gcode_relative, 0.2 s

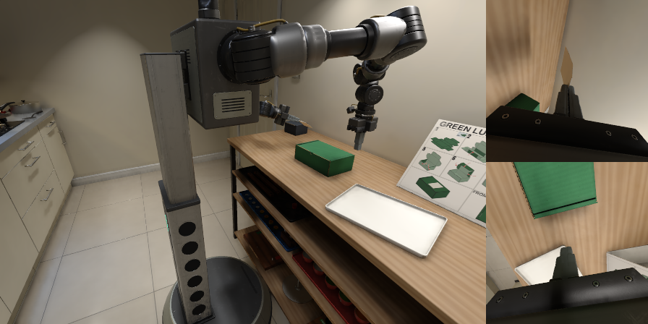R 582 -191 159, 0 0 -100, 100 1 0, 0. L 627 264 162, 90 -29 -33, 35 1 94, 0. Base. Camera -210 -781 499, 39 82 -42, 90 -43 -1

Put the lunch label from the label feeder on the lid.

T2 G91 G1 X-17.1 Y-42.7 Z0.2 A0.1 B0.1 C-0.7 S0.4
